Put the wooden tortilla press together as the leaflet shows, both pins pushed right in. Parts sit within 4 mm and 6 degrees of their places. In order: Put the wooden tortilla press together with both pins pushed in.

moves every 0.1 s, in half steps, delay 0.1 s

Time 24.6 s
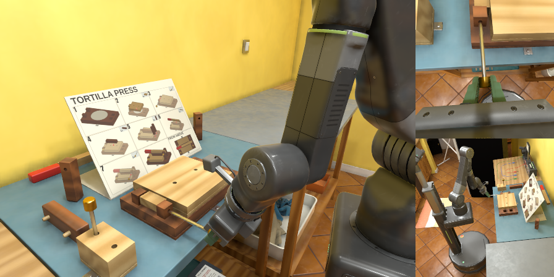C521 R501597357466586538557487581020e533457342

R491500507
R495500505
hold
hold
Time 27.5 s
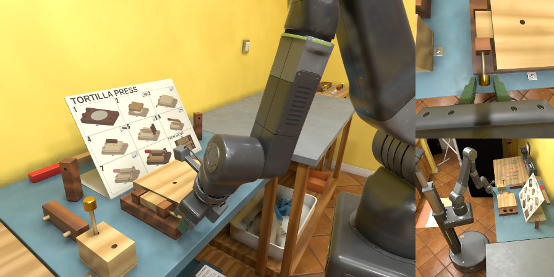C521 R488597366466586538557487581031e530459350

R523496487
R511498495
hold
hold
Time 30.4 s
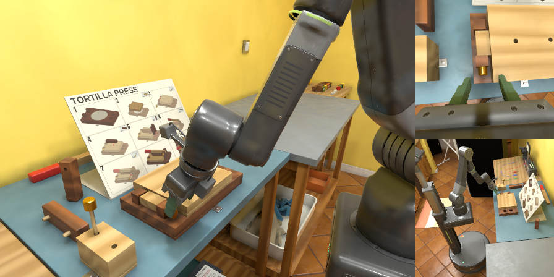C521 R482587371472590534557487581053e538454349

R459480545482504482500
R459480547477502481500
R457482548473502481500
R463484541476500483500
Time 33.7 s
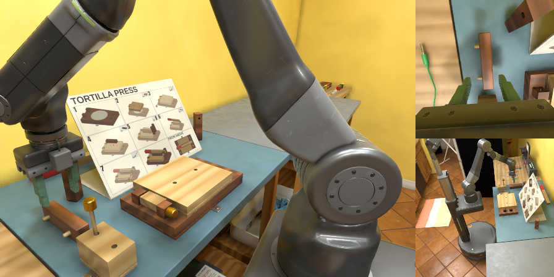C521 R419584369496600506557498582053e484459342

R488532520491502493500
R493524511496500497500
R499510504498500498500
R502502502
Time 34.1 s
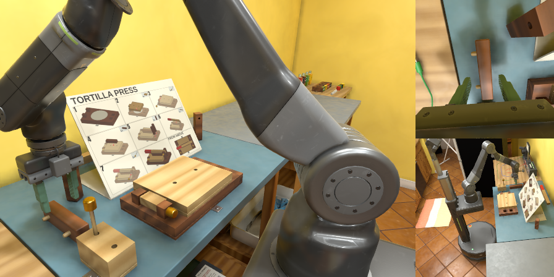C521 R417591373500600500557500582053e476466347

hold
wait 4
R504498500
hold
hold
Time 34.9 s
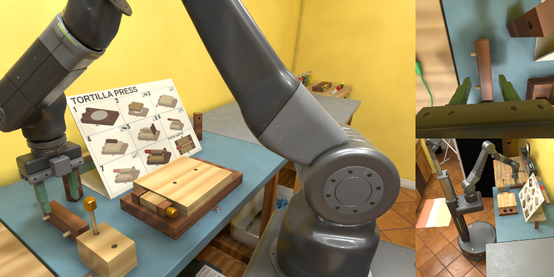C521 R417591373500600500557500582053e476466347

hold
R502512500
R502526500
R502534502
R502534502
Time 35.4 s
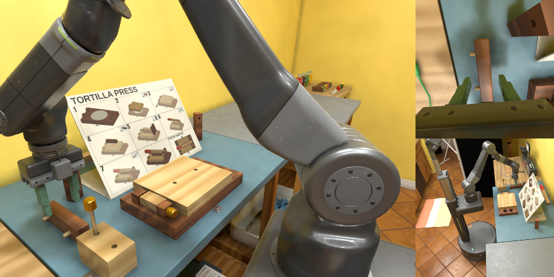C521 R417594373500600500557500582053e474468347

R502532500
R502526500
R502514500
hold
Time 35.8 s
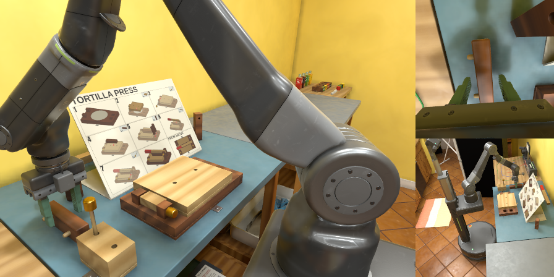C521 R417600373500600500557500582053e471471348

hold
R504498500500500502460
R502498500500500502460
R502498500500500500460
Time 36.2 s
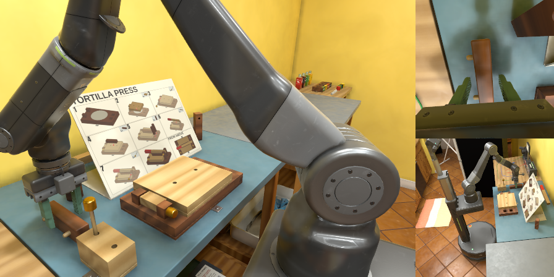C521 R417601373500600500557500582050e471471348

R502498500500500500461
hold
hold
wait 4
R502480502
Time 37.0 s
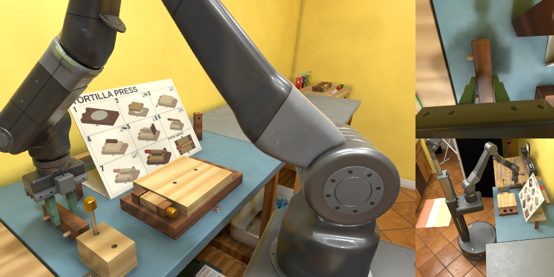C521 R417601373500600500557500582029e471471348

R504458501502500498500
R521438507503508492500
R542430517506518485500
R575432535511528474500
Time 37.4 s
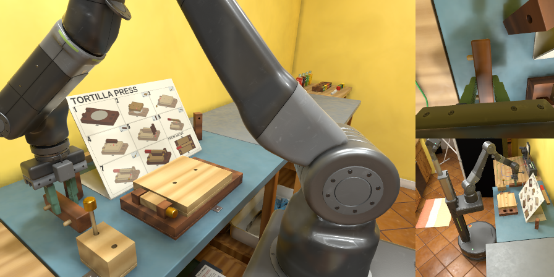C521 R420592374504600501561497580029e475467347

R599440548518536464500
R612452555521540459500
R616462558523540459500
R620472562523540459500
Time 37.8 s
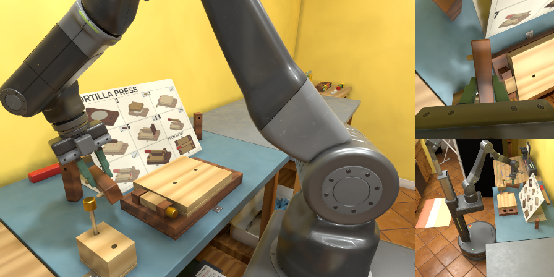C521 R443579386534594510576466556029e483460350

R618478562523538461500
R618486562523534461500
R618492562525530461500
R610502559524526465500
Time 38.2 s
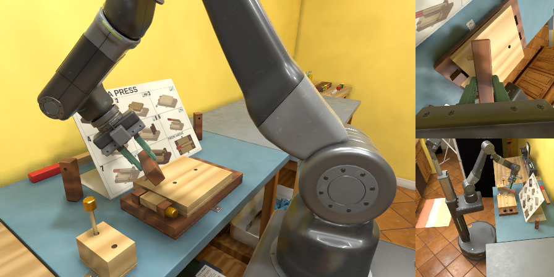C521 R465576397558580513575441531029e484461355

R597512551522522469500
R569524534515516478500
R539532519509508489500
R517532506503502496500
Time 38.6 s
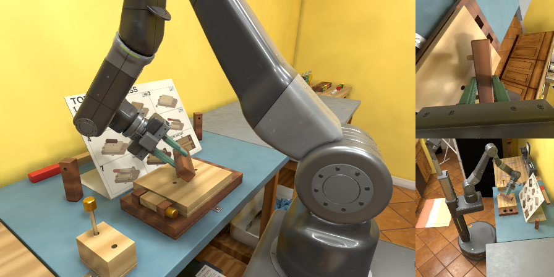C521 R482579406574566513565425512029e481466364

R506526501
R502516500
hold
hold
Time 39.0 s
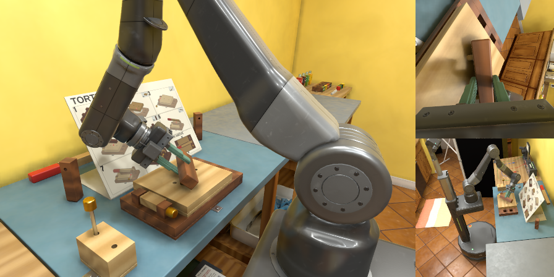C521 R483584407575565513564424511029e478469366

hold
R502498498500502500512
hold
hold
hold
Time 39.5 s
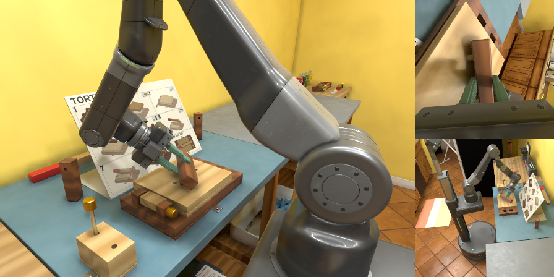C521 R483584407575565513564424511039e478469366

hold
R500500500
hold
hold
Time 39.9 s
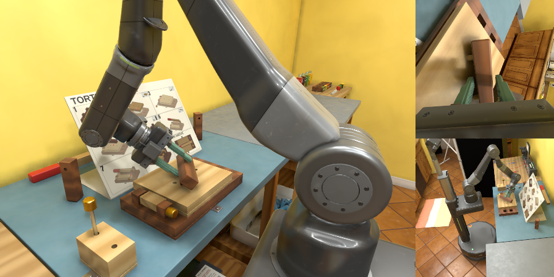C521 R483584407575565513564424511041e478470366

hold
R487486496
R475474493500498502508
R477474495495498511500
R488480497489498522500
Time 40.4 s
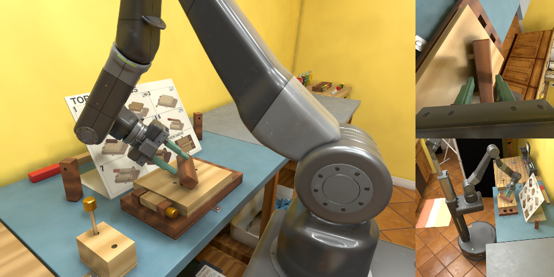C521 R480581406574566513565425512042e480467364

R504486501483498540500
R517492504477496557500
R525494503474496568500
R524496501475496572500
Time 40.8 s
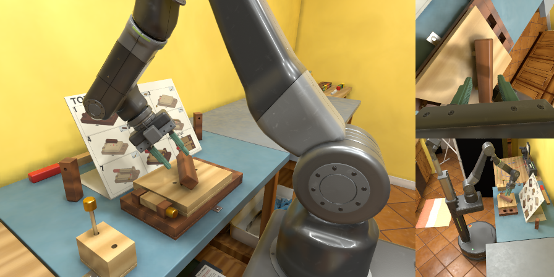C521 R481579407548588503585452522049e498455364

R522496497479498575500
R522496495485500576500
R521496491489504576500
R521498487491508576500
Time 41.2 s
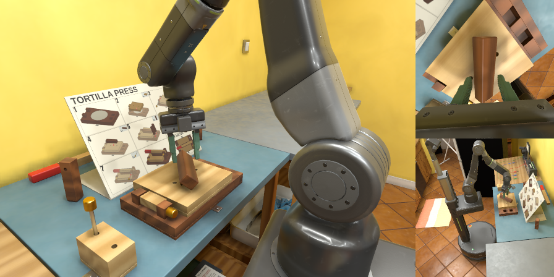C521 R485578406502600491596501527049e515447363

R518502484493512573500
R516504484494514567500
R511504489494512553500
R507502493496510537500
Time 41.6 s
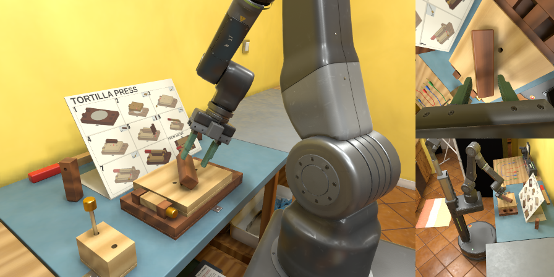C521 R489579404451586488584551518049e529445368

R503500496498504518500
hold
R498500496500500502500
hold
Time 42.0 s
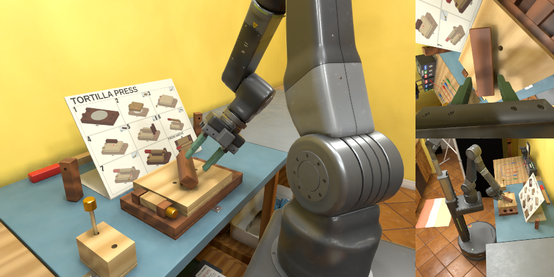C521 R490579403436576489575565513049e532447375

hold
R500498498
hold
R496506497
R485518496
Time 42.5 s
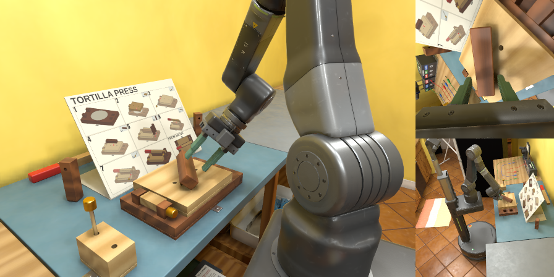C521 R490579403436576490575565513049e532447375

R479526495498500498500
R477526495
R483518496
R494508497
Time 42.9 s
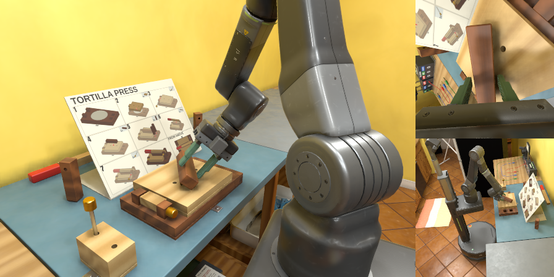C521 R486585402436576489575565512049e529449380

hold
hold
R500498498500500500460
R500498498500500500460
R500498498500500500460
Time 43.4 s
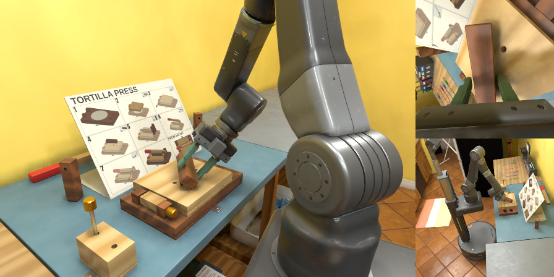C521 R486585402436576489575565512049e528450381

R500500500500500500460
hold
hold
R500500498
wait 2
R500482498
R500464498
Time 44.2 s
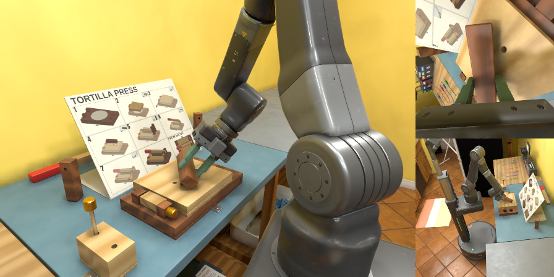C521 R485584402436576488575565512039e528449379

R498460498499504494500
R496468499494512485500
R494482499489524473500
R492492499485532464500
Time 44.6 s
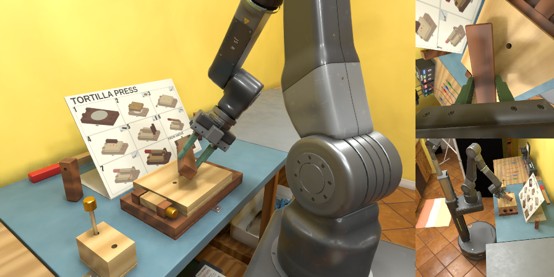C521 R485578402444582490583556502039e529445368

R490498501485538458500
R488500503488542455500
R488500503493546457500
R490500501495546458500
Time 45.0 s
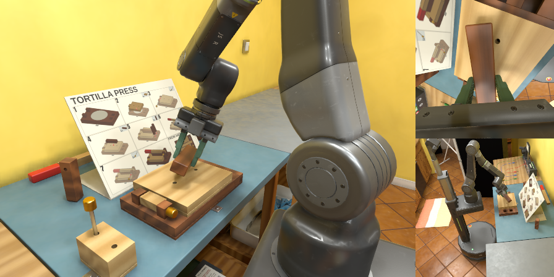C521 R483577403467594494592530476039e525444361

R492504501497544460500
R492506501499542462500
R494510501503532471500
R498514500504522483500
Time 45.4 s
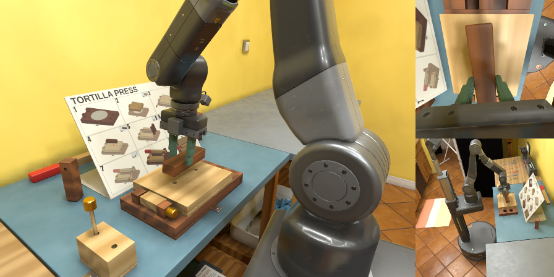C521 R481579403494600498585504448039e517445359

R502512500501512492500
hold
R502498500500500500500
hold
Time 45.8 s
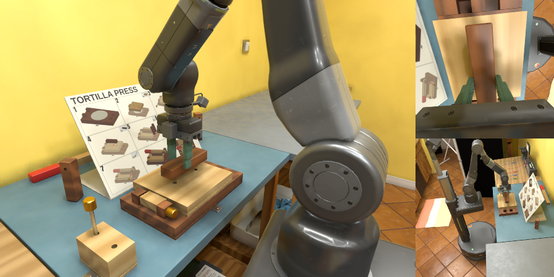C521 R480581403500600499582500442039e513447360

R502500498
R500508498
R500518500
R502520500
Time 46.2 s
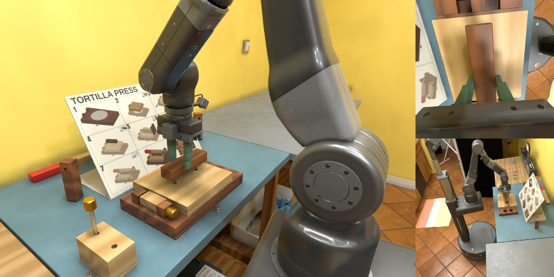C521 R480583403500600499582500442039e512448361

R502520498
R502518498
R500516500
R502508500
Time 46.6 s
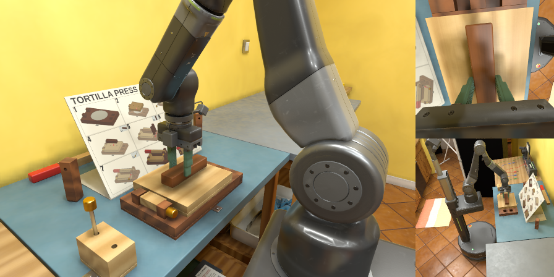C521 R480586403500600499582500442039e509449363

hold
R502500498
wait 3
R500500498500500500513
hold
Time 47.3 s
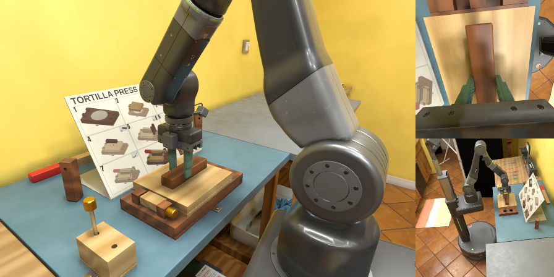C521 R480587403500600499582500442039e508450364

hold
R502500500
hold
hold
hold
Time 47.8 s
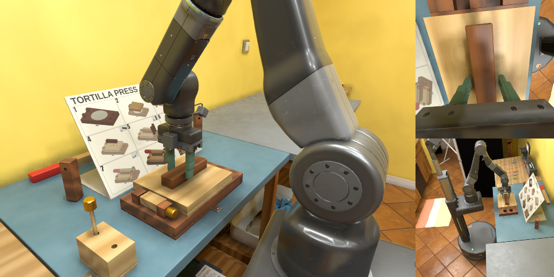C521 R480588403500600499582500442052e508450364

hold
hold
hold
R500500498
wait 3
R502478498
R498460498500500500503
R483454496504496500500
R463462492508492499500
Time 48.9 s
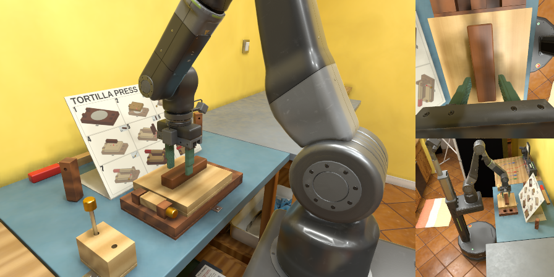C521 R480583403500600499582500442052e511448362

R428470489514488496500
R398476486519482494500
R381480484523478491500
R377482485523478491500
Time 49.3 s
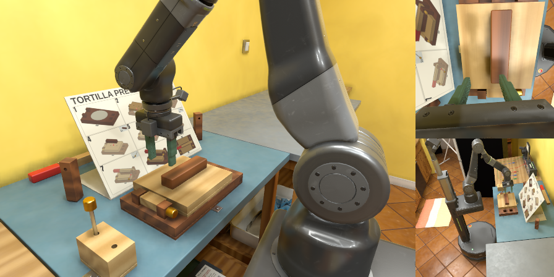C521 R463576401503599511588503452055e505449354

R375482485523478491500
R375480485525478491500
R375480485525478491500
R377482485525480491500
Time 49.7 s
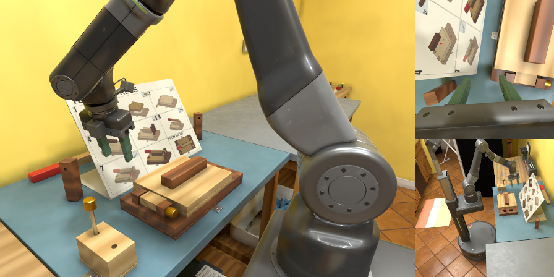C521 R439573398507596527594503465055e494453350

R383486486525482491500
R394492489523482491500
R423504497515488494500
R454512504510492497500
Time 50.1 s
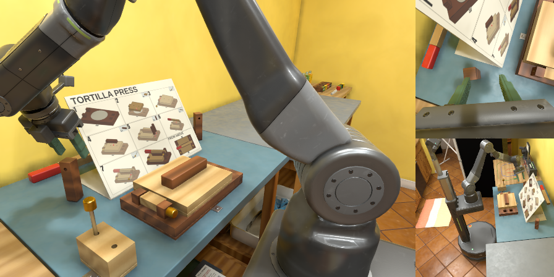C521 R414570395509589545598501479055e479464345

R483508506
hold
R504498500500500502500
hold
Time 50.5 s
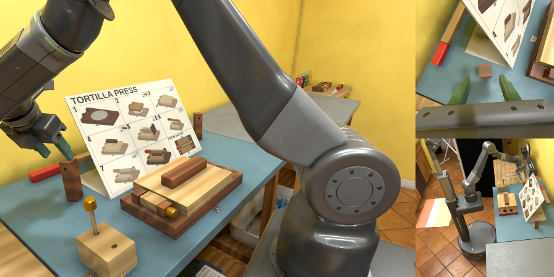C521 R407572396509587549598500483055e474468344

hold
hold
hold
R502498502
hold
R504498501
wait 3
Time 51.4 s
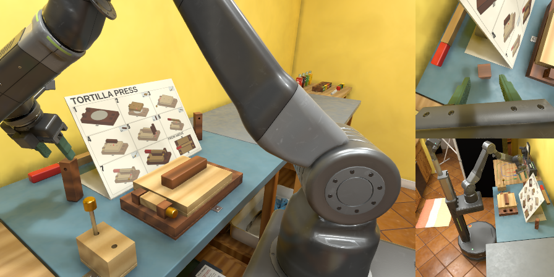C521 R408572396509587549598500483055e474468345

R503514510
R504530520
R507540525
R507538523
R506534519
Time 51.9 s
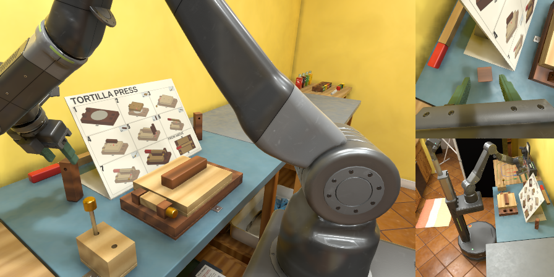C521 R408577399509587549598500482055e472470347

R506526515
R503516510
R502504504
hold
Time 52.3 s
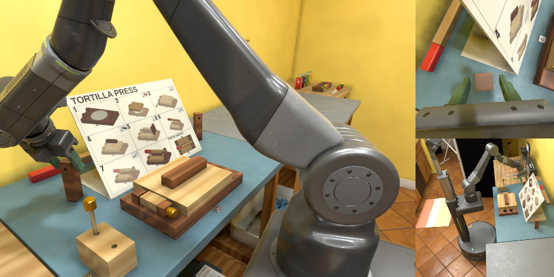C521 R409583402509587549598500482055e469473349

R502498500500500500460
R502498500500500500460
R502498500500500500460
hold
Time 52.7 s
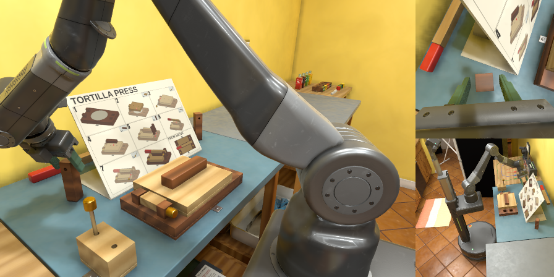C521 R409583402509587549598500482047e469473349

R502498500500500500464
hold
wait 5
R502478502
R506456499
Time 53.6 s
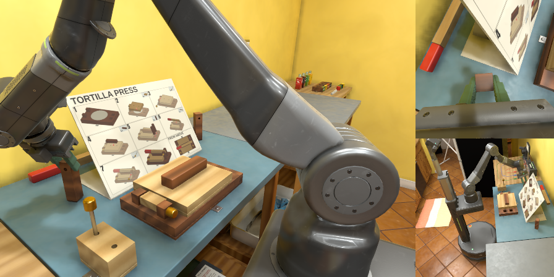C521 R409583402509587549598500483029e469473349

R523444493492492499500
R547446488484482498500
R580446492476470499500
R605448499469458498500
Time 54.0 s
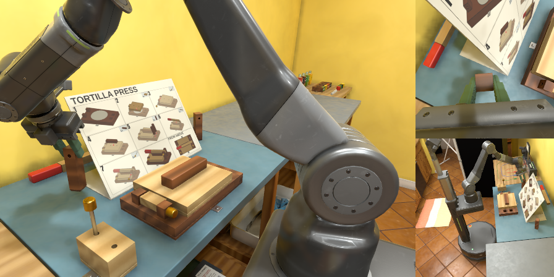C521 R418571401504591541600498495029e483461349

R618452510472454499500
R617456520478454501500
R617460530484454504500
R616462538491456505500
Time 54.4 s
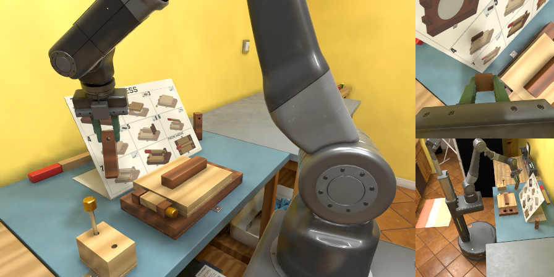C521 R439562404493597525597500526029e502450351

R616464544497458506500
R615466548501460506500
R615472552505462505500
R614478555509464507500
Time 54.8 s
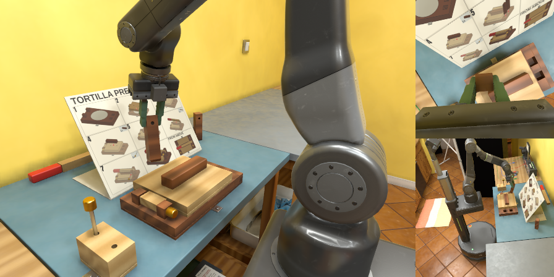C521 R464555414481596519584506553029e523442350

R615486554513466508500
R615496554515468510500
R615514548519470510500
R612534541521474509500
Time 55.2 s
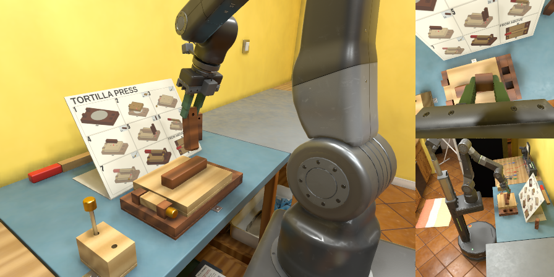C521 R488553425468592522568506573029e537440348

R594558525519482508500
R572576511515488506500
R541572503509492505500
R518552500504496501500
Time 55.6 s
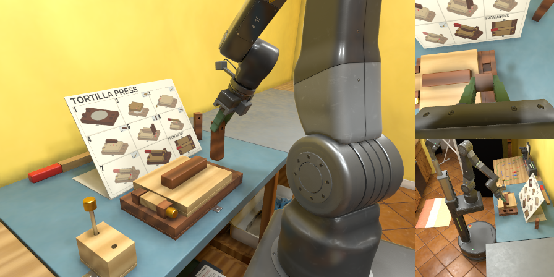C521 R507568430459586529558501581029e538441358

R506526497
R501508496
hold
hold
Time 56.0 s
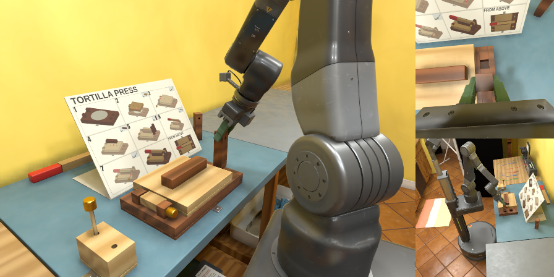C521 R508571430459586529558500582029e538442362

hold
hold
R498500498
R496500497
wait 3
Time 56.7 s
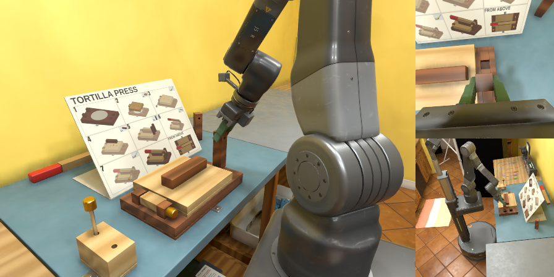C521 R507571430459586529558500582029e537442362

R502508498
R502516498
R502520500
R500520498
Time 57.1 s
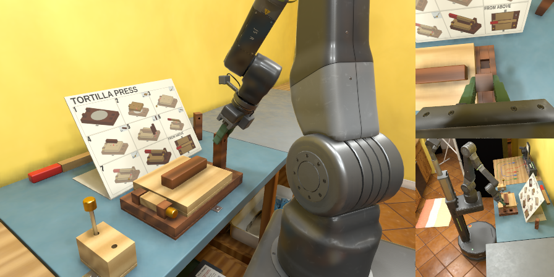C521 R507574430459586529558500582029e537442363

R500522498
R500524498
R500526498
R500524498
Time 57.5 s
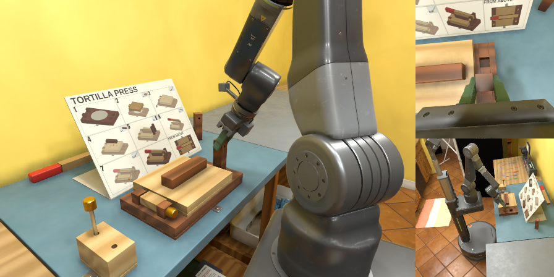C521 R507579430459586529558500582029e535444369

R502514498
R502504498
hold
R500502498
